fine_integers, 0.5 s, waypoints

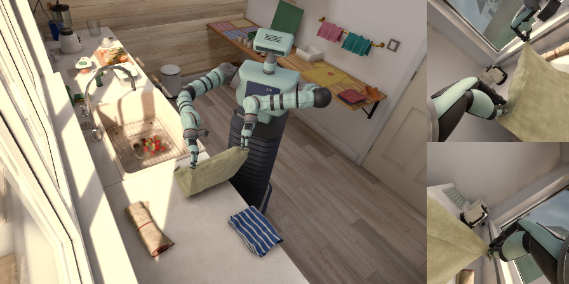R 724 -111 1203, 48 13 -87, 72 51 47, 0, tips 13 31 105, 18 41 105, 5 41 106. L 516 42 1200, 24 6 -97, -94 -23 -25, 0, tips 12 -31 105, 19 -42 106, 3 -42 106. Base. Camera 1438 241 2063, -69 -26 -67, -40 92 6
72357,-11053,120256,12965,23898,4999,0,1272,3123,10507,1755,4054,10497,461,4120,10572,51594,4167,119988,-23050,18166,-2239,0,1245,-3139,10493,1862,-4238,10559,286,-4218,10576,0,0,0

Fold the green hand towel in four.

74011,-8761,117448,13215,23406,4873,0,1478,5454,9531,1595,2571,9800,358,3387,10173,53176,6391,117110,-23049,18157,-2234,0,1467,-5528,9483,1619,-2735,9789,401,-3368,10104,7,5,1
